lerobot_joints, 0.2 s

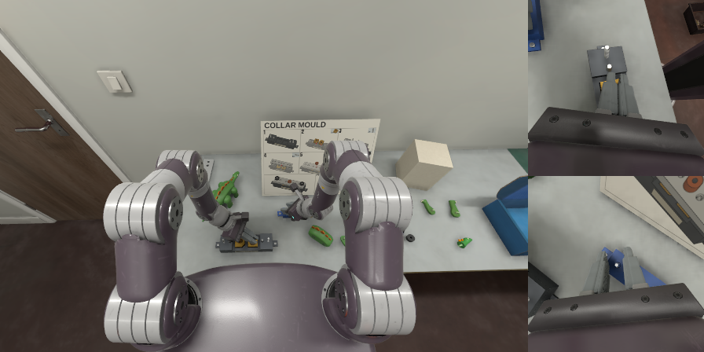R joints 2 55 47 82 138 38 -5, 447 -111 44, 41 40 -82, 70 -71 0, 24. L joints -3 49 58 72 73 43 1, 313 30 64, -22 -64 -73, -94 33 -1, 5. Torso joints 832. Base. Camera 15 -2 917, 57 -2 -82, -3 -100 0
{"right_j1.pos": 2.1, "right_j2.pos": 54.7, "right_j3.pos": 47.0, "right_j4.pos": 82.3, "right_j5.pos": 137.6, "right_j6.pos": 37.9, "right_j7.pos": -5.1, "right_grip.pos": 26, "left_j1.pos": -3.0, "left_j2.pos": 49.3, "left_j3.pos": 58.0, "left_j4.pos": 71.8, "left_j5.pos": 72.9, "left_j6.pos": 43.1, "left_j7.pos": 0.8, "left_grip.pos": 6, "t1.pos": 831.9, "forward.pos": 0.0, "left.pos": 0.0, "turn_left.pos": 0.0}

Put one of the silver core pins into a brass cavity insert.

{"right_j1.pos": 2.1, "right_j2.pos": 54.7, "right_j3.pos": 47.0, "right_j4.pos": 82.3, "right_j5.pos": 137.5, "right_j6.pos": 37.8, "right_j7.pos": -5.0, "right_grip.pos": 26, "left_j1.pos": -3.0, "left_j2.pos": 49.7, "left_j3.pos": 57.9, "left_j4.pos": 71.4, "left_j5.pos": 72.9, "left_j6.pos": 43.1, "left_j7.pos": 0.8, "left_grip.pos": 0, "t1.pos": 831.8, "forward.pos": 0.0, "left.pos": 0.0, "turn_left.pos": 0.0}
